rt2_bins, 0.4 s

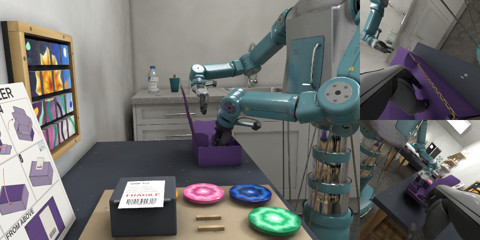R 398 -310 105, 2 21 -98, 11 97 21, 36, tips 17 13 113, 15 84 116, 6 44 74. L 426 -4 17, 29 -6 -96, 15 99 -1, 16, tips 13 -27 123, 14 -74 125, 6 -43 72. Base. Camera 690 958 322, -14 -97 -18, -99 15 -2

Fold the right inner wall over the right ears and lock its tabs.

0 128 128 128 128 128 128 66 127 114 131 129 139 129 128 128 128 128 128 128 128 128 128 193 128 128 128 128 128 128 128 128 128 128 128 128
